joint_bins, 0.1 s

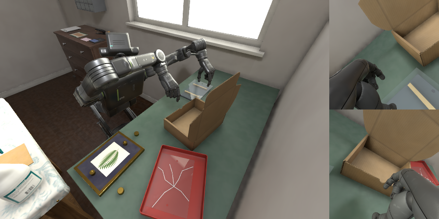R joints 149 -3 -92 100 93 -89 113, 418 130 88, 4 7 -100, 99 -15 3, 37, tips 15 11 124, 15 83 125, 6 43 74, -10 40 66, -22 39 60. L joints 135 88 -84 117 95 -83 27, 452 377 84, 1 -9 -100, -99 11 -2, 38, tips 15 -10 124, 15 -83 126, 6 -43 74, -10 -41 66, -22 -39 60. Torso joints 107. Base. Camera 861 -361 605, -53 51 -68, 70 72 -1

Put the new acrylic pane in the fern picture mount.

128 127 128 127 128 128 128 99 128 128 128 128 128 128 128 128 128 128 128 128 128 128 128 128 129 128 127 128 128 126 100 128 128 128 128 128 128 128 128 128 128 128 128 128 128 128 128 128 128 128
